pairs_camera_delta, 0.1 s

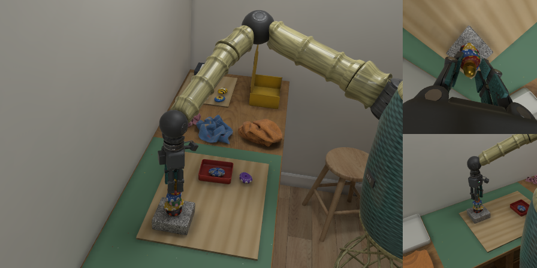R -91 163 1439, -3 83 55, 25 54 -80, 38. Camera 1112, 3 -83 -55

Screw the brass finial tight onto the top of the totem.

position x=+0 y=+1 z=+0 rotation rx=-0.2 ry=+0.1 rz=+0.0 grip=-23
